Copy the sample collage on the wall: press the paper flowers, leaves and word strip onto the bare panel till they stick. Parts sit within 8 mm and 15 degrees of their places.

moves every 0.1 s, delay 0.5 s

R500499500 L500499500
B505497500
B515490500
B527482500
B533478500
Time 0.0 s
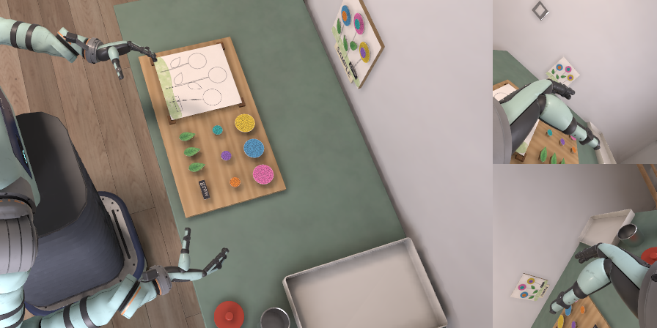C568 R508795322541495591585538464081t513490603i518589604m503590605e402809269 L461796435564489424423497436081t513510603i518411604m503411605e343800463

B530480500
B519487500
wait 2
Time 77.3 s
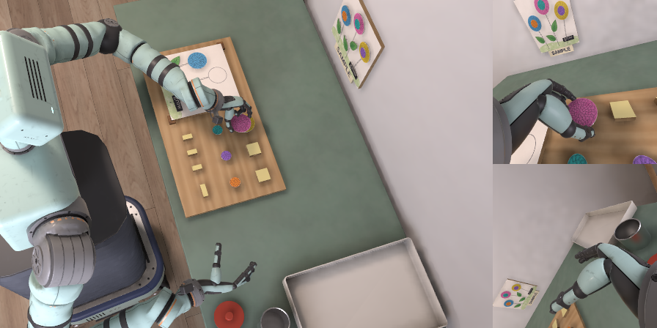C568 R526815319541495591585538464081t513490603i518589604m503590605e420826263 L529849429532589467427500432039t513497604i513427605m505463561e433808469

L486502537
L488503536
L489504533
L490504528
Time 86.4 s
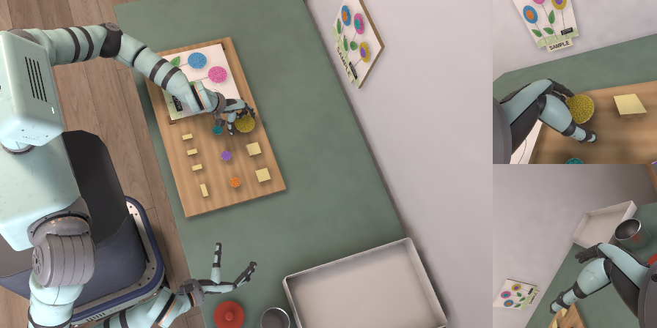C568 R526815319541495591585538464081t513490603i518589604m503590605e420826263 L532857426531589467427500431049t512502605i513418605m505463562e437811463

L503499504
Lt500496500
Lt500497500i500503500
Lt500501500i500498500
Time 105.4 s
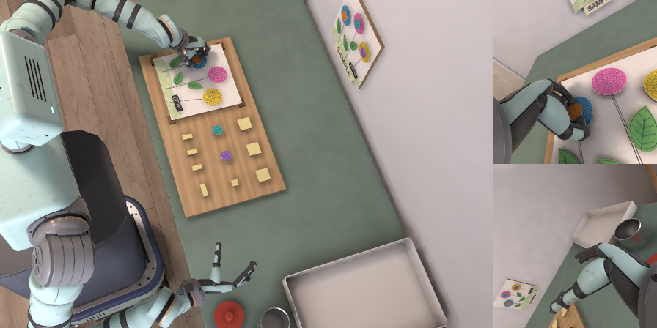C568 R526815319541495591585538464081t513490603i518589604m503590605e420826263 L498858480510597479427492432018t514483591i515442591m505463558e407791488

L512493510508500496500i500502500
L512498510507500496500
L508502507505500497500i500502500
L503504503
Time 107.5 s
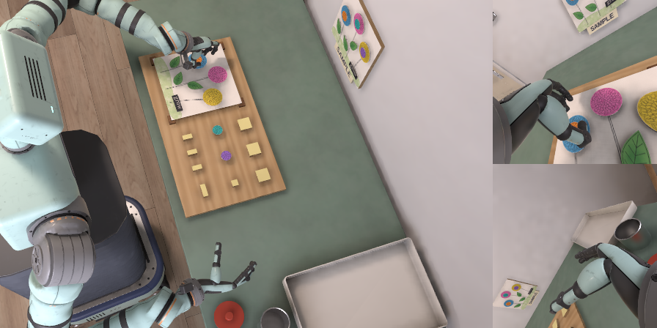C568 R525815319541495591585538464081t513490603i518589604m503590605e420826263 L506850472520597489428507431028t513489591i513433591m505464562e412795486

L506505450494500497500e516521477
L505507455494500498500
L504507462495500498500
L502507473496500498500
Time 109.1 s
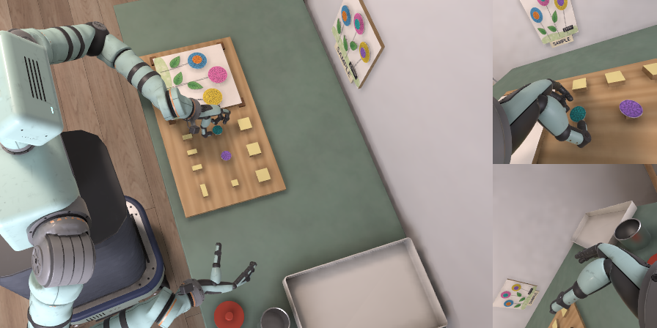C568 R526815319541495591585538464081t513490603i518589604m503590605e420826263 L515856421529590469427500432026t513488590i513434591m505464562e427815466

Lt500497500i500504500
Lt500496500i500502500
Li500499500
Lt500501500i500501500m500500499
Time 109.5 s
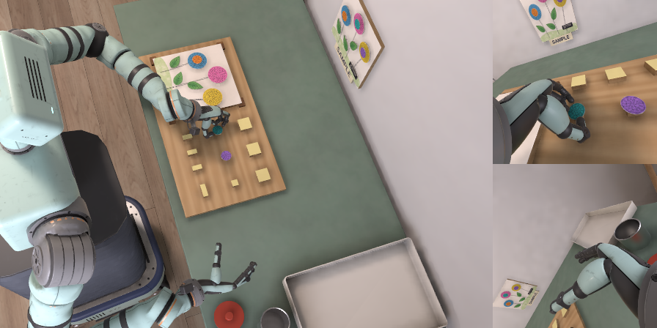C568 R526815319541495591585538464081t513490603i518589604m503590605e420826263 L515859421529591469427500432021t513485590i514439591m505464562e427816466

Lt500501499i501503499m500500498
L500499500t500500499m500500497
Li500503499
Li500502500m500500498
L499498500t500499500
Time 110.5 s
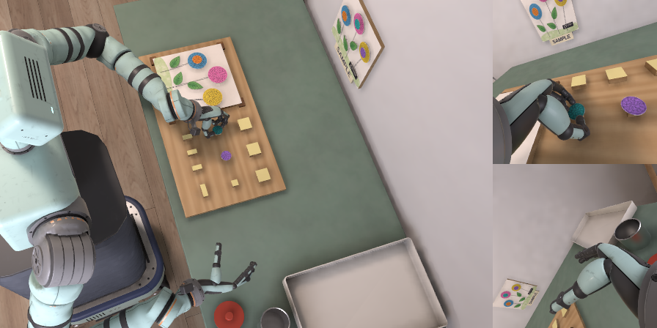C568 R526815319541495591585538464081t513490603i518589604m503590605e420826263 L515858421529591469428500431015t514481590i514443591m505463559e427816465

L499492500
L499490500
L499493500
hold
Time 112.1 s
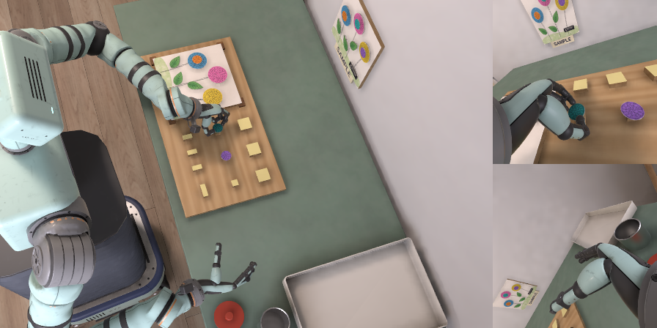C568 R526815319541495591585538464081t513490603i518589604m503590605e420826263 L515855421529591469428500431015t514481590i514443592m505463558e428814467

L500492523
L500493529500500500500
L500494534e491484518
L500495535e491483518
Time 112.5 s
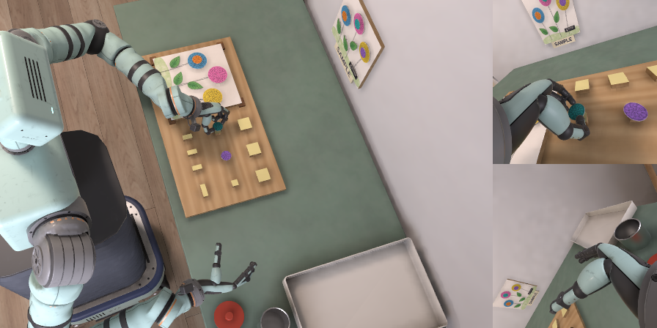C568 R526815319541495591585538464081t513490603i518589604m503590605e420826263 L515854423529591469428500431015t514481590i514443592m505463558e427813468

L501496535e490485516
L501497535e490486514
L500498535e490486512
L500500535
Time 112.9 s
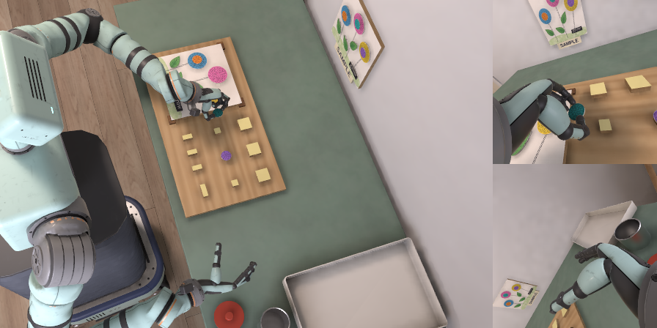C568 R526815319541495591585538464081t513490603i518589604m503590605e420826263 L515851436529591469427500431015t514481590i514444592m505463558e423808475

L500502534
L500503530
L500504526
L500505519
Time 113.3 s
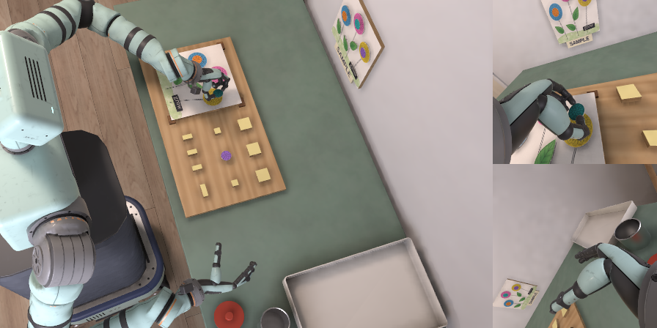C568 R526815319541495591585538464081t513490603i518589604m503590605e420826263 L515851451529590469427500431015t514481590i515444592m505463558e418801481

L499505512
L499502506
hold
hold
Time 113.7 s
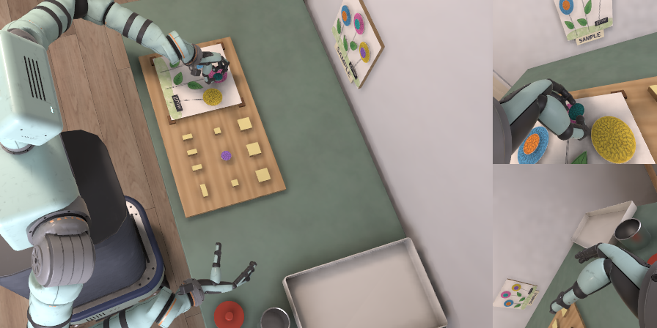C568 R525815319541495591585538464081t513490603i518589604m503590605e420825263 L514853465529590469427500431015t514481590i515444592m505463558e414798484

hold
hold
L499499499
L499499498
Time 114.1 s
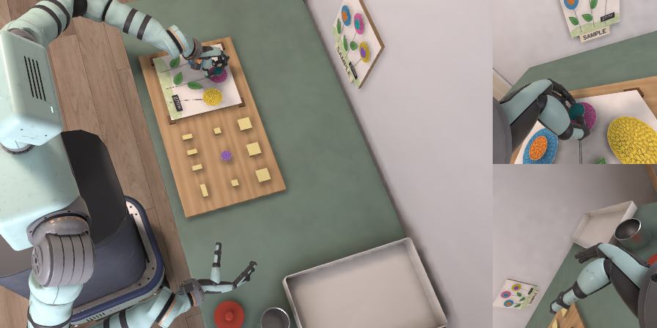C568 R526815319541495591585538464081t513490603i518589604m503590605e420826263 L514854469529590469427500431015t514481590i515444592m505463558e414797484

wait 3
L500502500502500508500
L500506500504500514500
L501505500504500510500
L500504500
L499503500
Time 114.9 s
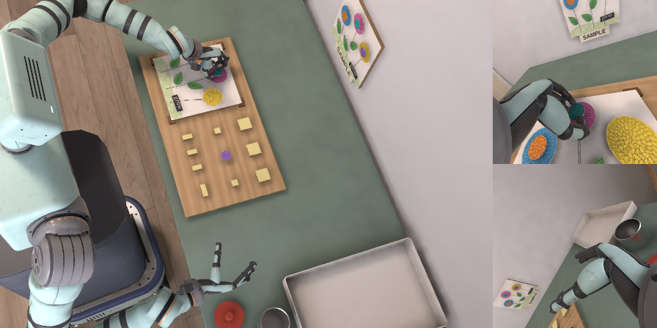C568 R526815319541495591585538464081t513490603i518589604m503590605e420826263 L514854468529591469427500431015t514481590i515444592m505463558e414798484

L498502500
hold
hold
L499503500i500501500
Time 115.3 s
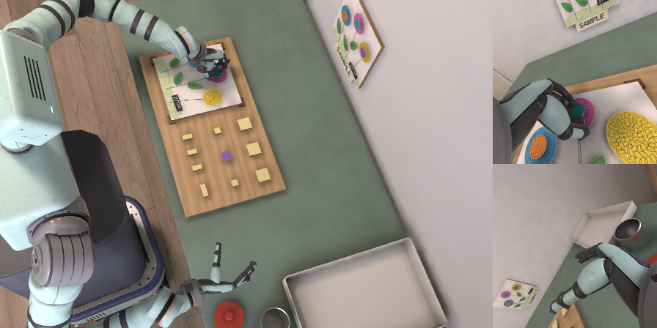C568 R526815319541495591585538464081t513490603i518589604m503590605e420826263 L514857469516595473428493431015t514481590i515444592m505463558e420796483

hold
L498502499t500501500i500499500
Li500498500
L498501499t500503500i500498500
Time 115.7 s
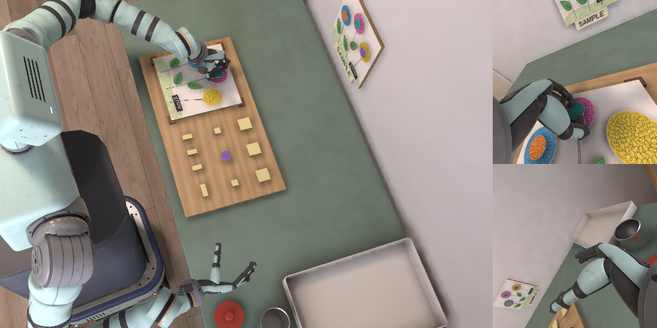C568 R525815319541495591585538464081t513490603i518589604m503590605e420826263 L514858469516595473428493431015t514481590i515444591m505463558e420796483

L498499499t499503501i499497501
L498497499t499506501i499493501m500500501
L498496499i498491501m500500502
L499492499505500500500i498491500m500500503
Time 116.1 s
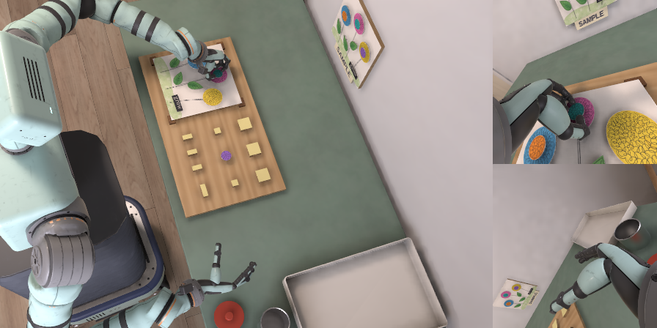C568 R525815319541495591585538464081t513490603i518589604m503590605e420826263 L514858468516595473428493431015t514481590i515443590m505463558e420797483

L501488499510500499500i499496500
L507490504511500499500i500501500m500500502
L512495509511500499500i500502500
L512499509510500499500e512500495
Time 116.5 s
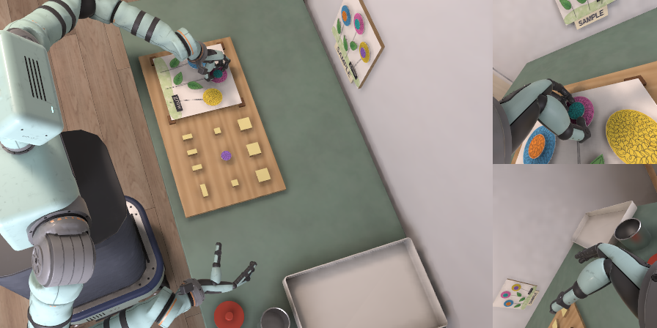C568 R526815319541495591585538464081t513490603i518589604m503590605e420826263 L514858468516595473428493431023t514486591i514438591m505464559e419796483

L509502507507500499500
L504504504
L501505501
L499504500
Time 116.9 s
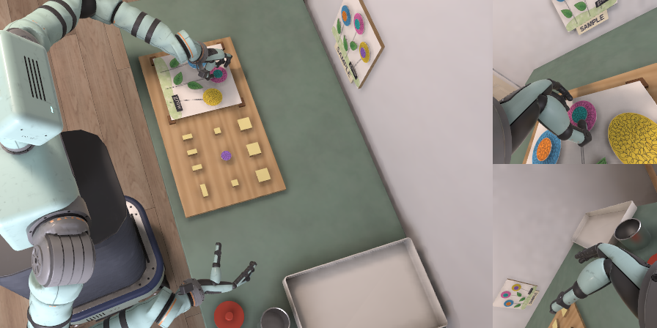C568 R525815319541495591585538464081t513490603i518589604m503590605e420826263 L516855470516598486428502431027t514488591i513433591m505464562e423796482

L499503500
Lt499500500
hold
L499503500
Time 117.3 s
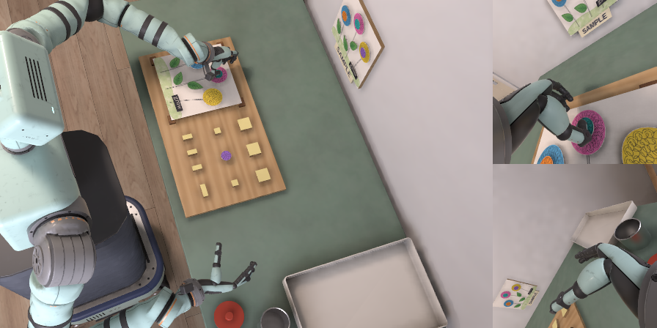C568 R526815319541495591585538464081t513490603i518589604m503590605e420826263 L519856473517598494428508431027t514488591i513433591m505464562e425797480

hold
L499502500t499502501i500499500
L499496500
L499489498
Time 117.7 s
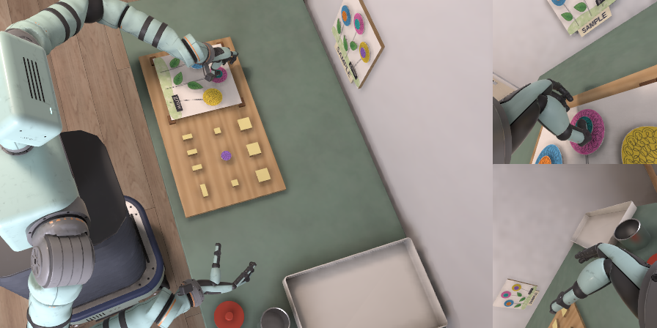C568 R525815319541495591585538464081t513490603i518589604m503590605e420826263 L519857473517598494428508431026t513487590i513433591m505464562e426797480

L499485489499500499500t500501500
L498485477498500498500
L498488464496500498500
L499491454495500498500e509507491
L499494451495500497500e511509488
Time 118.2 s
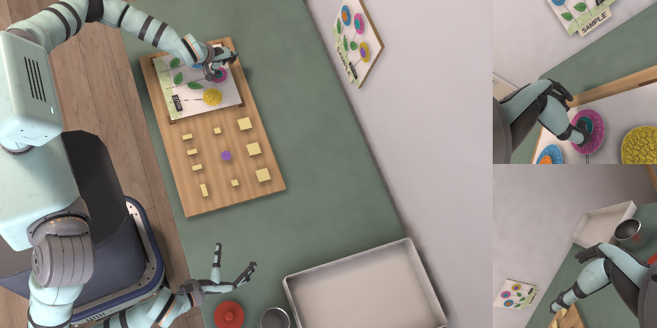C568 R526815319541495591585538464081t513490603i518589604m503590605e420826263 L519855473517598494428508431028t513489591i513433591m505464562e425797481

L499496451495501497500
L498498451494501498500
L498499451494500498500
L498500452495500498500e512515480
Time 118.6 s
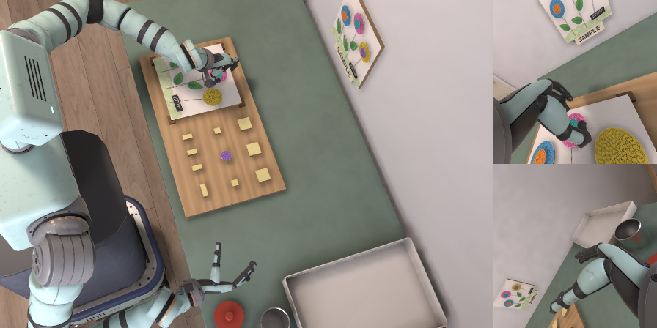C568 R525815319541495591585538464081t513490603i518589604m503590605e420826263 L520850458520597489428507431028t513489591i513433591m505464562e427798479

L498502452495501497500e512514478
L498504452494501497500e510516476
L497505453494500498500e510516474
L498506458495500498500e508514475
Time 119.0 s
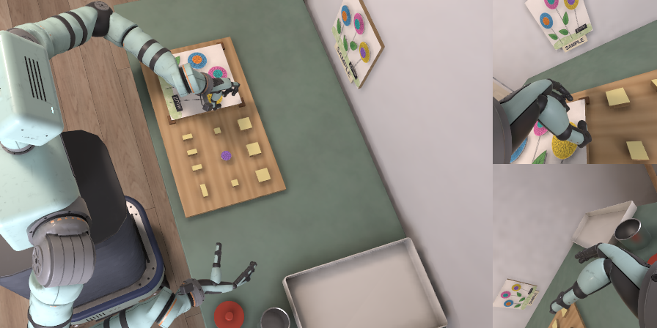C568 R526815319541495591585538464081t513490603i518589604m503590605e420826263 L521850436524595481428504431028t513489591i513433591m505464562e432805471

L498507464496501498500e506512477
L498507473497501498500e504509483
L498506482498500498500e502506489
L499503492e501503494
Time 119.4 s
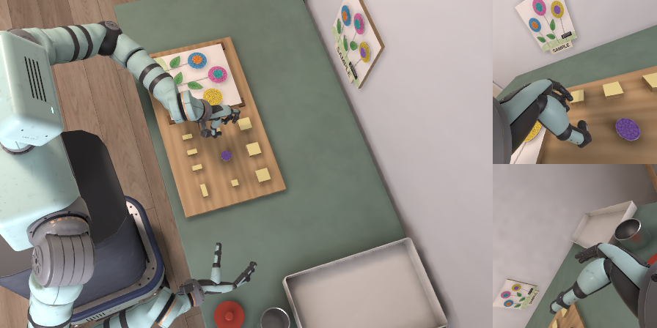C568 R526815319541495591585538464081t513490603i518589604m503590605e420826263 L522852412528592473428501431028t513489591i513433591m505464562e438812461

L499500499499500500500
hold
hold
hold
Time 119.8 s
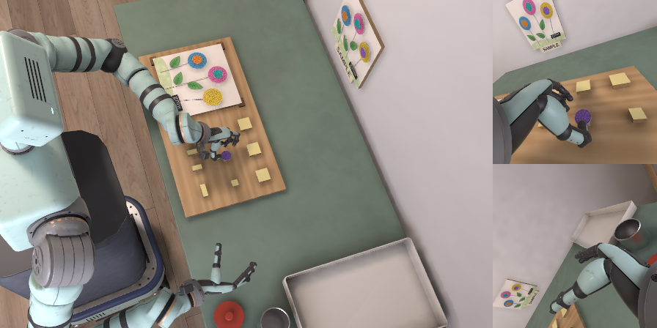C568 R526815319541495591585538464081t513490603i518589604m503590605e420826263 L522855401530590469427501431028t513489591i513433591m505464562e440816453

hold
hold
L499498502
hold
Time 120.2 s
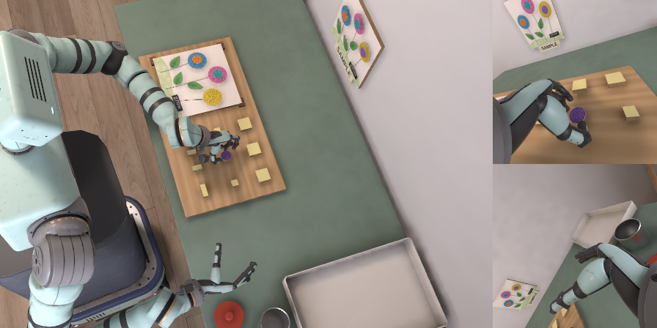C568 R526815319541495591585538464081t513490603i518589604m503590605e420826263 L522855401530590469427500431028t513489591i513433591m505464562e440816453

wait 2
L499504500t501494500i501506500
L498508500t501489500i501511500
L498506500t500498499i500502499m500500499
L499503500t500502500i500501500m500500501
Lt500498500i500504500m500500501
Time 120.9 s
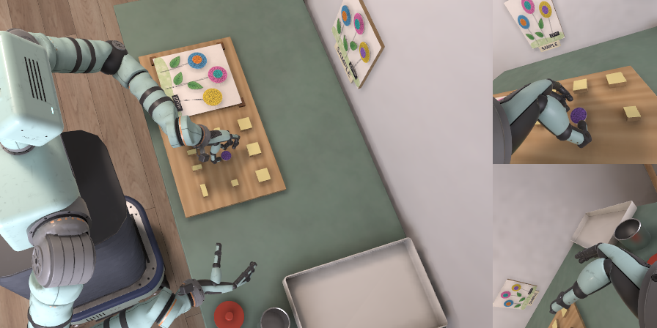C568 R526815319541495591585538464081t513490603i518589604m503590605e420826263 L522855401530590469427500431028t513489591i513433591m505464562e440816453

Lt500497500i500505500
Lt500496500
Lt501496500i500500501
Lt500500499i500501500m500500499
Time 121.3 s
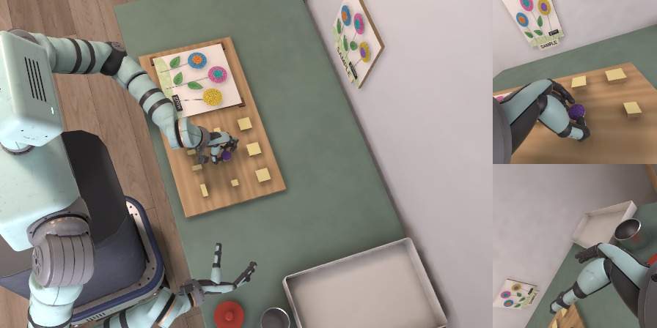C568 R526815319541495591585538464081t513490603i518589604m503590605e420826263 L522858401530590469427500431019t514483591i514439591m505464562e440817452

Lt500500499i500502499m500500498
Lt500500499i501503499m500500497
Lt500499500
Li500502500m500500498
hold
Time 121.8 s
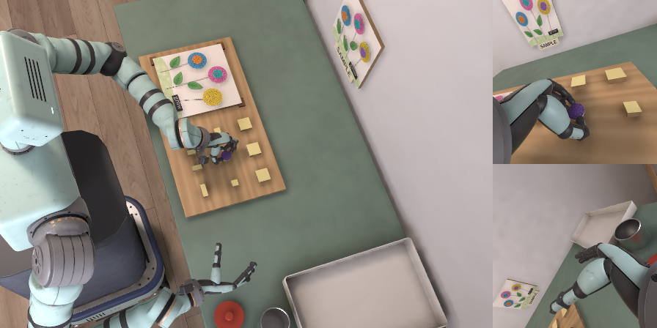C568 R526815319541495591585538464081t513490603i518589604m503590605e420826263 L522858401530590469427500431015t514481591i514442592m505464562e440817452

L499498500m500500499
Lm500500499
L499497501
hold
L499496500
L499495500
L499492500
L499490501
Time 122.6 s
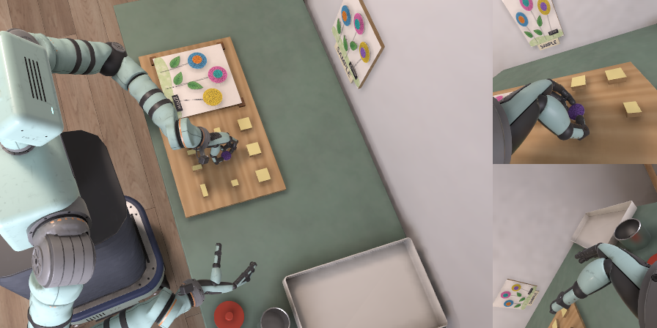C568 R526815319541495591585538464081t513490603i518589604m503590605e420826263 L522858401530590469427500431015t514480591i514443592m505463559e440817452

L499493501
hold
L499498500
hold
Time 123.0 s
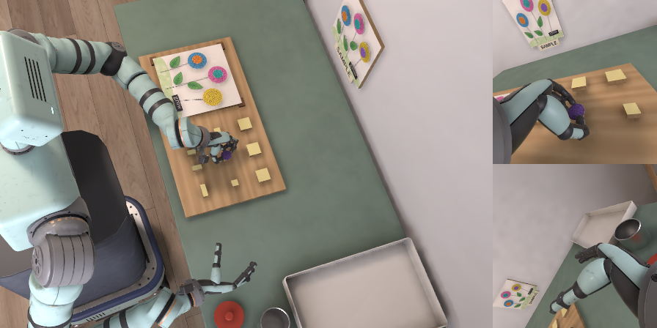C568 R526815319541495591585538464081t513490603i518589604m503590605e420826263 L522857401530590469427500431015t514480591i514443592m505464558e440817453

L498498501
L498496505
L497494511
L496493518e495493516
L495493524e493491521
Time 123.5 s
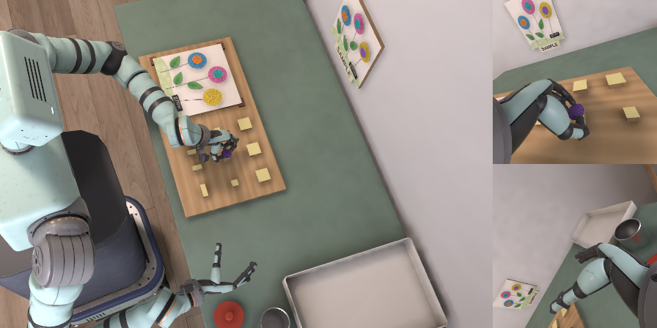C568 R526815319541495591585538464081t513490603i518589604m503590605e420826263 L522855401530590469427500431015t514480591i514443592m505464558e440817453

L494493530e488491524
L493494534e485490526
L492495536
L493496536
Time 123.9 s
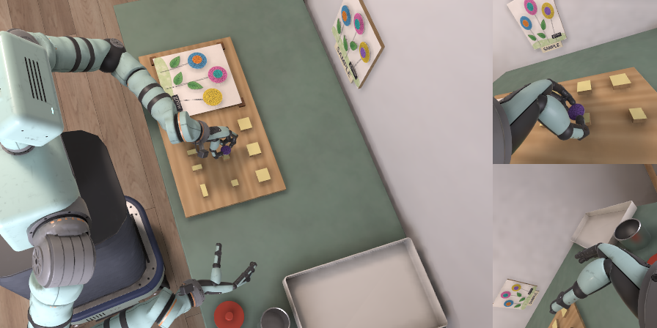C568 R526815319541495591585538464081t513490603i518589604m503590605e420826263 L520853407530590469427500431015t514480591i514443592m505464558e438815457

L493497536
L493499535
L493500535e483485520
L493502535e484485519
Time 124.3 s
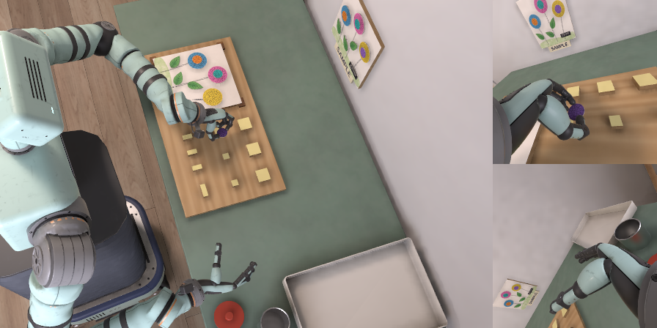C568 R526815319541495591585538464081t513490603i518589604m503590605e420826263 L517851420530590469427500431015t514480591i514443592m505464558e431811467

L493504532t500498499i500503499e485489515
L494505527
L496504519
L497504512
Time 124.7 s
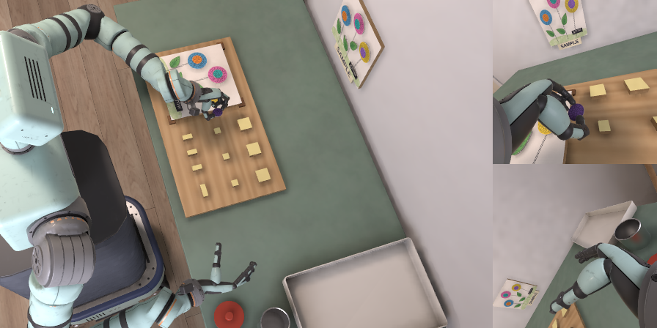C568 R526815319541495591585538464081t513490603i518589604m503590605e420826263 L514851435530590468427500431014t514480591i514443592m505464558e423805476

L498503506
hold
hold
hold
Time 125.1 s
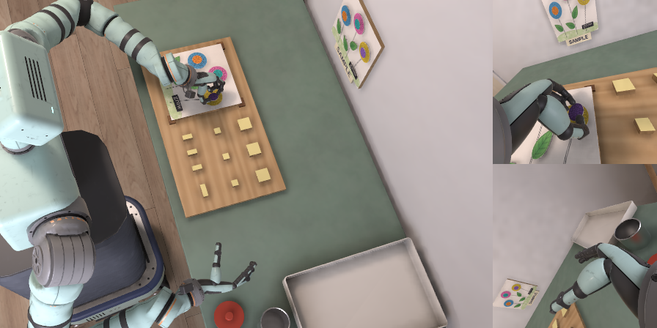C568 R525815319541495591585538464081t513490603i518589604m503590605e420826263 L511853447530590469427500431014t514480591i514443592m505464558e417802481

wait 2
L500498499
hold
L499499499
L499499499
hold
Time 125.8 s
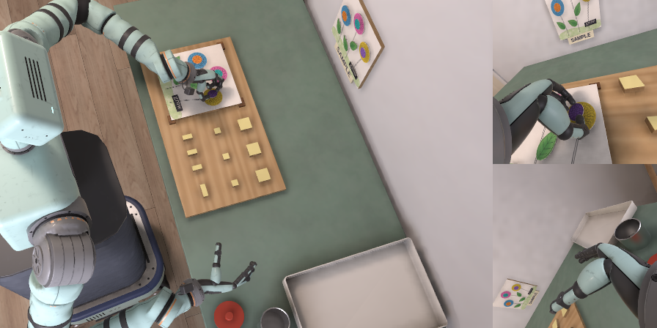C568 R526815319541495591585538464081t513490603i518589604m503590605e420826263 L511854449530590469427500431014t514480591i514443592m505464558e416802482

L499498500501500501500
L500499500504500506500
L501500499508500512500
L501500499509500515500
L500500499509500514500
L500501499506500509500
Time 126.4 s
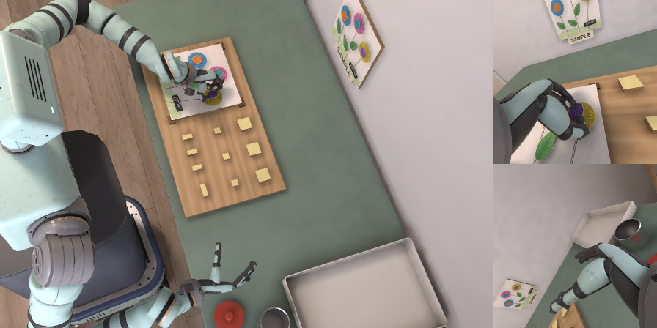C568 R525815319541495591585538464081t513490603i518589604m503590605e420826263 L511854449529590469427500431014t514480591i514443592m505464558e416802481

L499503500
L499503500
L499503500
L499503500
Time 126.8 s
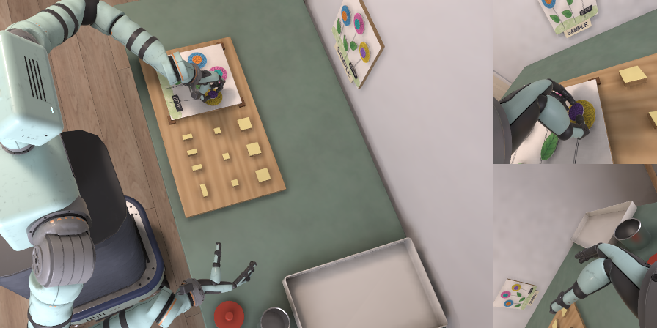C568 R526815319541495591585538464081t513490603i518589604m503590605e420826263 L511855449512597478428494431014t514480590i514443592m505464558e426799479

L499502500
L499502500
hold
hold
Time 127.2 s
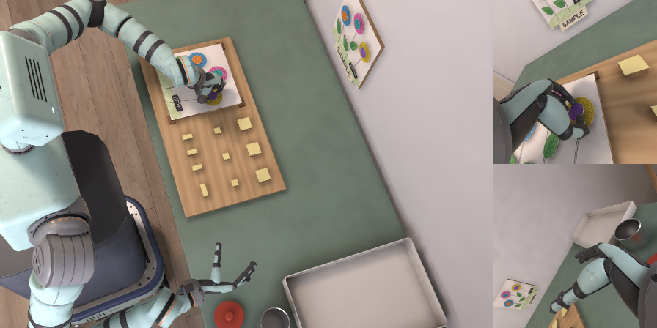C568 R525815319541495591585538464081t513490603i518589604m503590605e420826263 L511857449507598481428492431014t514480590i514443592m505464558e427800478

L499503500t500499500i500502500
Lt500499500i500501500
Lt500501500i500499500
L499502500t500502500i500499500
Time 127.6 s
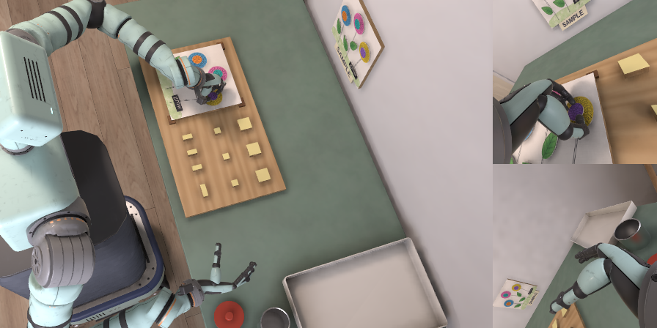C568 R525815319541495591585538464081t513490603i518589604m503590605e420826263 L511858449507598482428492431014t514480590i514443591m505464558e427800478

L499501500t500503500i500498500
Lt499503501i499497501
L498498499t499506501i499493501m500500501
L498496499500500499500t499506500i498489501m500500502
L498493499503500497500i499490500m500500503
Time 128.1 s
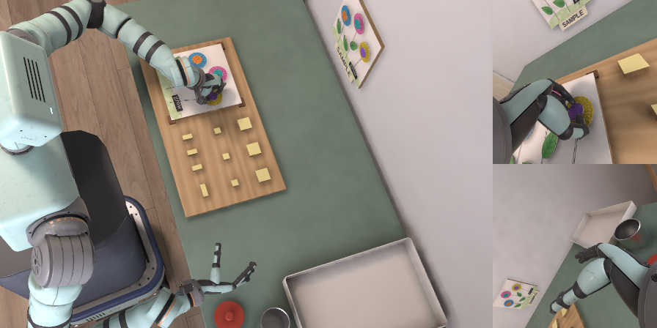C568 R525815319541495591585538464081t513490603i518589604m503590605e420826263 L511858449507598482428492431014t514480590i514443591m505464558e427800478

L499489500506500496500i500496500e501496501
L506490505507500495500i500501500m500500502
L512494510506500494500
L511499510505500495500
